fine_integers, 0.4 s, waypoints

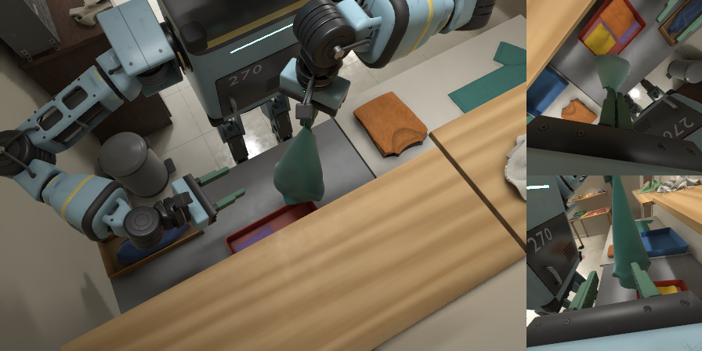R 328 -209 359, -12 95 -28, 99 13 0, 55. L 333 -22 480, 5 -8 -100, -85 -52 0, 2. Base. Camera 610 -234 1045, -35 13 -93, 47 88 -6
32766,-20913,35914,-13077,-14838,-9784,5494,33321,-2223,47983,26987,-15126,1234,187,0,0,0

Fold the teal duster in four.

32772,-20917,35917,-13078,-14838,-9785,5494,33532,-2388,48091,29019,-11170,1146,280,12,0,0
